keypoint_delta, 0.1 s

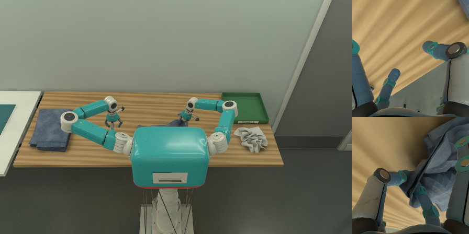R 115 1586 1507, -30 95 -2, -90 -29 -34, 0, tips 0 -8 121, 75 0 122, 0 3 118, -85 0 117. L -359 1462 1343, -1 100 0, 100 1 3, 50, tips 0 31 123, 95 0 109, 0 -32 123, -93 0 112. Base. Camera 1643, 3 71 70, 100 -4 0

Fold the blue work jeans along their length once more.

R503503502500501499500501499t500525479i500500500m500471471r499500500 L500500500496500500505500500t500500500i501500499m500500500r497500497 B500500500
